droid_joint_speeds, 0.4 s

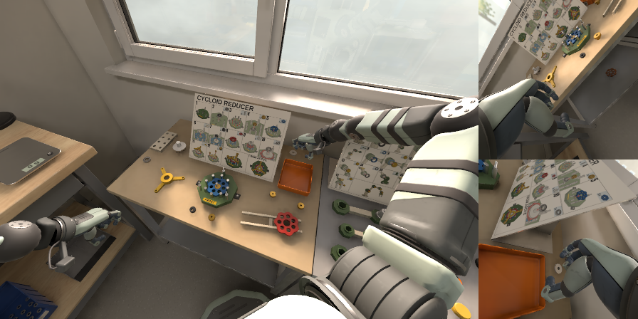R joints 149 53 -13 92 2 -16 -60, 498 -477 116, -1 3 -100, 99 15 -1, 28, tips 13 12 91, 13 67 91, 5 37 62, -8 34 56. L joints 107 69 70 118 47 -2 -86, 461 229 122, -1 0 -100, -70 71 0, 18, tips 13 -18 91, 14 -61 92, 5 -36 62, -8 -34 55. Torso joints 646. Base. Head -24 47. Camera 126 -33 649, 62 -27 -74, -41 -91 0

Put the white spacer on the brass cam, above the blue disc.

[-1.08, -0.11, 0.65, -0.90, 0.03, 0.06, 0.60, 0.65, 0.000, 0.000, 0.000, 0.000, 0.000, 0.000, 0.000, 0.000, 0.000, 0.000, 0.000, 0.000, 0.00, 0.00, 0.00, 0.00, 0.00, 0.00, 0.00, 0.78, 0.000, 0.000, 0.000, 0.000, 0.000, 0.000, 0.000, 0.000, 0.000, 0.000, 0.000, 0.000, 0.000, 0.000, 0.000, 0.000, 0.00, 0.00]
